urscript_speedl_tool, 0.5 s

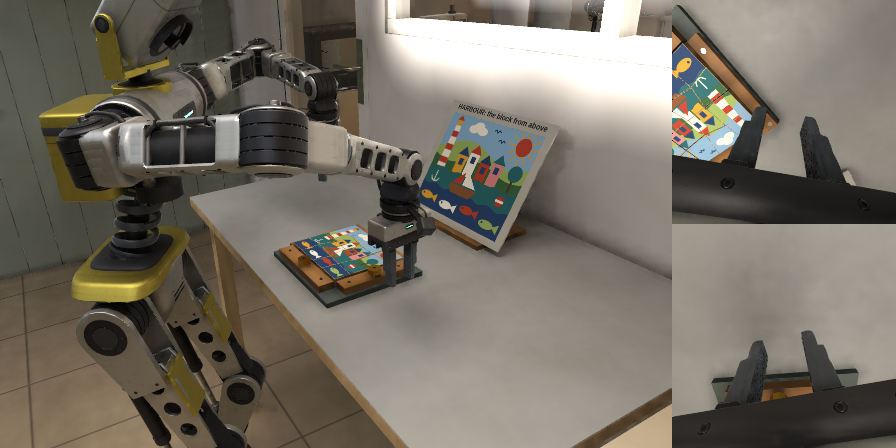R 93 514 874, 0 100 -1, -80 0 -60, 35. L -45 449 1265, 1 100 -1, 36 0 93, 35. Base. Camera 601, -2 42 91, 100 5 0

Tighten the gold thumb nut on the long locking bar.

speedl(in_tool([0.000, 0.000, 0.000, 0.00, 0.00, 0.00]), a=5) # right
rq_move(174) # right
speedl(in_tool([0.006, 0.048, -0.016, 0.00, 0.00, -0.01]), a=5) # left
rq_move(175) # left
set_base([0.000, 0.000, 0.000])
